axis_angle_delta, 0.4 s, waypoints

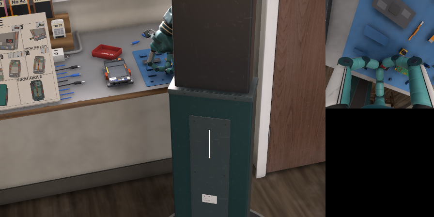R 242 241 12, 0 0 -100, 48 -88 0, 12, tips 0 -12 135, 14 8 137, -13 8 137. Base. Camera -1395 -237 979, 80 24 -55, 26 -96 -5

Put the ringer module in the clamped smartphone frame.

position: 0.0 0.0 0.9; gripper: 0.0; thumb: 0.0 0.0 0.0; index: -0.5 -0.3 -0.3; middle: 0.6 -0.3 -0.4
base: 0.0 0.0 0.0
